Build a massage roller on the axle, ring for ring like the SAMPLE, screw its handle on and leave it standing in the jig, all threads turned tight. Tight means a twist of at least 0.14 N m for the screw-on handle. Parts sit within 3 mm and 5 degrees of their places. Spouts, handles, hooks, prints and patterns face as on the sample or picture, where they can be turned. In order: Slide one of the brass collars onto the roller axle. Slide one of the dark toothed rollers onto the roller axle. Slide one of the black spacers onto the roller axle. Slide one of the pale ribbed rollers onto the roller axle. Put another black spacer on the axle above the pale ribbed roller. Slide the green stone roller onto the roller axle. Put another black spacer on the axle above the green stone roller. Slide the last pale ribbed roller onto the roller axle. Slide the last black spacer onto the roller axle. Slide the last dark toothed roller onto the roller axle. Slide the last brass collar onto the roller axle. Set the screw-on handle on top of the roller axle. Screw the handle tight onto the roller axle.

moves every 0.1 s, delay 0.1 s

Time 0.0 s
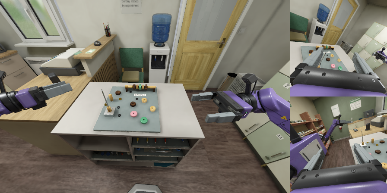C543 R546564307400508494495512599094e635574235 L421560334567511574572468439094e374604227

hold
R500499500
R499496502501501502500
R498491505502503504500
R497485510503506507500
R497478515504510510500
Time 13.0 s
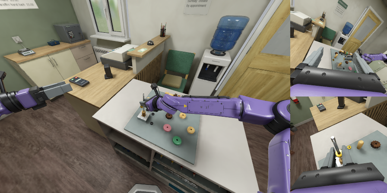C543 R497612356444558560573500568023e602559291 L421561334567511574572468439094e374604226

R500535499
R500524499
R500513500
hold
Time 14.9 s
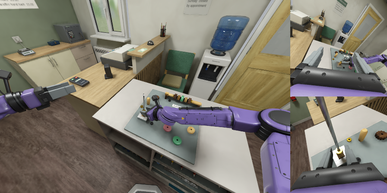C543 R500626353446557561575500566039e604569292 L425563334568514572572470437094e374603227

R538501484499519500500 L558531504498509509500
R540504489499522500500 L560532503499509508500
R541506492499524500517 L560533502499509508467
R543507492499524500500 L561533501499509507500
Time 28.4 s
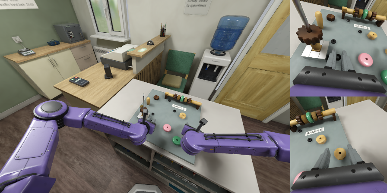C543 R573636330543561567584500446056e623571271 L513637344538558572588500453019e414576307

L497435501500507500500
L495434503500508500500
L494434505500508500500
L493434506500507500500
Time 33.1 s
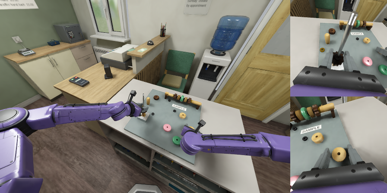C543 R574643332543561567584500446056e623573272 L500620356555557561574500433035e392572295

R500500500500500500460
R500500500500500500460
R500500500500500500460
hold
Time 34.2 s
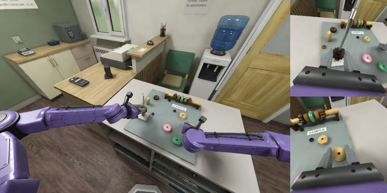C543 R571635333539561569587500451040e624570270 L494619352553557562576500435035e387571290

R451454521500483500500 L459503509500480501500
R448457521500481501500 L458504514500479501500
R445458519500479501500 L458504514500478500500
R444457518501478501500 L461504512500479500500
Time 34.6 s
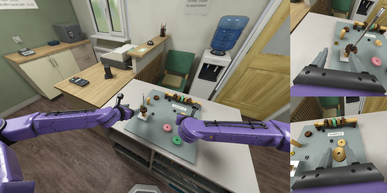C543 R555618340524561575595500470040e620563274 L480620353538558573589500454066e382572284

R444458517501477500500 L467504510500481500500
R443459517500477500500 L479503507500487500500
R443460517500477500500 L490501504
R442460518500477501500
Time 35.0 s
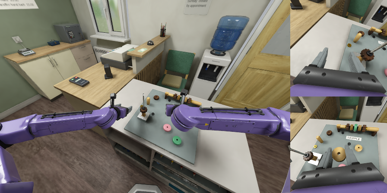C543 R536604346504561579600499496040e614558280 L468621357521557579597499475066e381573282

R441462518501477501500
R440465518500477501500
R440469518500478501500e473500521
R445477517500479501500
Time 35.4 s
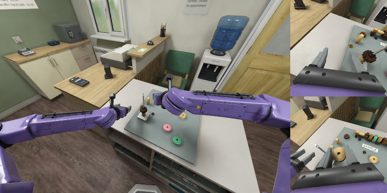C543 R515590352482561577597500523040e606555286 L468621357519557580597500477066e381573282

R452485515501480501500
R468497511501486501500
R483505506
hold
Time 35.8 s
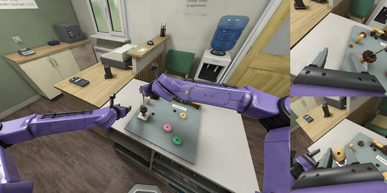C543 R498584357465561571589500545040e598556292 L468621357519557580597500477066e381573282

R499505501
hold
R500501500
hold
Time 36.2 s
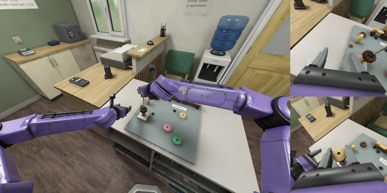C543 R497586358463561570589501547040e597557293 L468621357519557580597500477066e381573282

hold
R500501500
R500503500
R500506500
R500510499
R501521499
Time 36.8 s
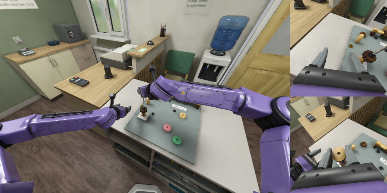C543 R497587358463561570589500546040e597557293 L468621357519557580597500477066e381573282

R501534500
R500547500
R500554500
R500555499
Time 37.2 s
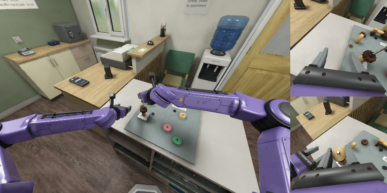C543 R497597358463561570589500546040e597562294 L468621357519557580597500477066e381573282

R500550499
R500538499
R500526499
R500514499
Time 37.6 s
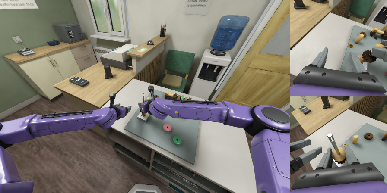C543 R497614358463561570589501546040e597570296 L468621357519557580597500477066e381573282

hold
hold
hold
hold
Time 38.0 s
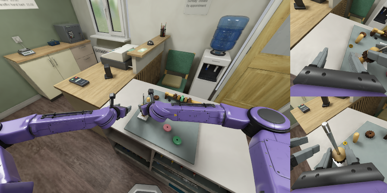C543 R497617358463560570589500546040e597572296 L468621357519557580597500477066e381573282

R500501500499500500516
hold
hold
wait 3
R504497493
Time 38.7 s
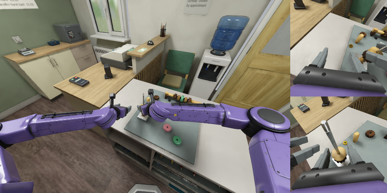C543 R497618357463561570589501546056e597572296 L468621357519557580597500477066e381573282

R511494479
R519492469500503500500
R526491467501507500500
R531493478501513499500
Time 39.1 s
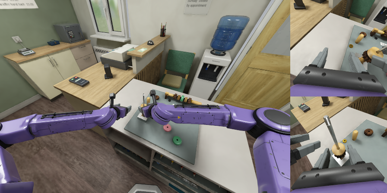C543 R500616352463561570589501546056e601570293 L468621357519557580597499477066e381573282

R537497496501518499500
R539502514501521499500
R539506527501523500500
R536510534501524500475e492504506
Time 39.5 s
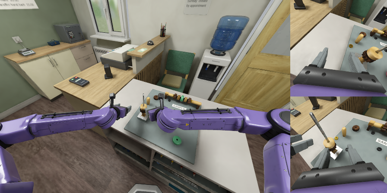C543 R511615349477560577596500529056e605568290 L468621357519557580597500477066e381573283

R532512537502524500500 Le500503500
R528514538502523499500
R526516539502523499500
R525517539502523499500
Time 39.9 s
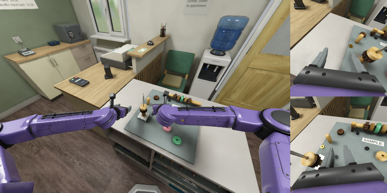C543 R523619361499559581600500501031e602569293 L468621357519557580597500477066e381573282

R526518538502524500500
R528518537502524500500
R529520537502523499500
R530523537502523499500
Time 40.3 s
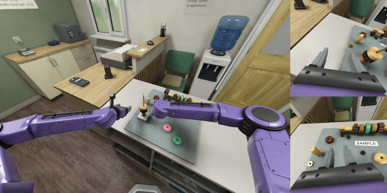C543 R532625374523557579596499473031e594572297 L468621357519557580597500477066e381573282

R531526536502523499500
R530528533502522500500
R528528529502521500500
R521523521501516500500
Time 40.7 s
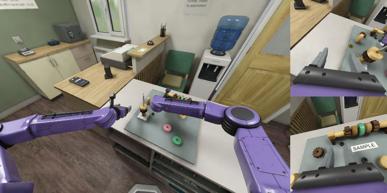C543 R543634387544555571585499448031e584578301 L468621357519557580597500477066e381573282

R512514511501509500500
hold
hold
R500500500500500500500
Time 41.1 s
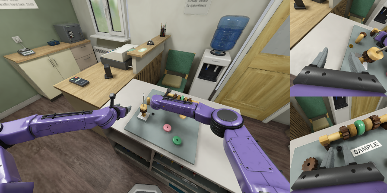C543 R548640392554554564577500436031e577582303 L468621357519557580597500477066e381573282

R500500500
hold
R502503503
R508507509
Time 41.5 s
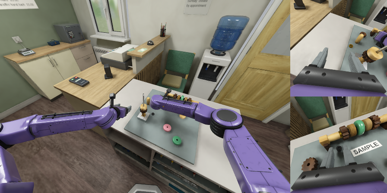C543 R548640392554554564577500436031e577582303 L468621357519557580597500477066e381573282

R511511513
R511511513
R508508509
hold
